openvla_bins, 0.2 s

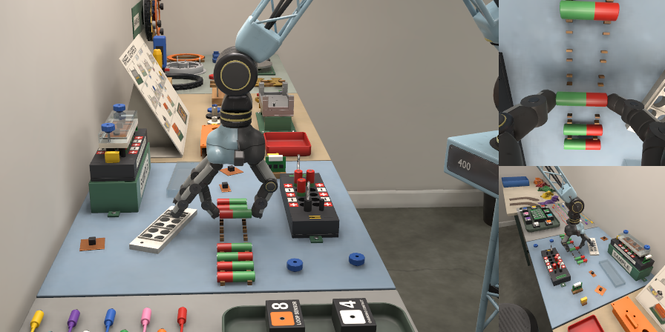R -28 84 1244, -1 94 35, -100 0 -4, 61, tips 0 -44 175, 30 115 165, 0 41 178, -30 115 164. Camera 558, 0 -94 -35

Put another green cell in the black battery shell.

147 109 115 128 127 129 78 128 129 129 128 126 129 128 128 128 128 125 130
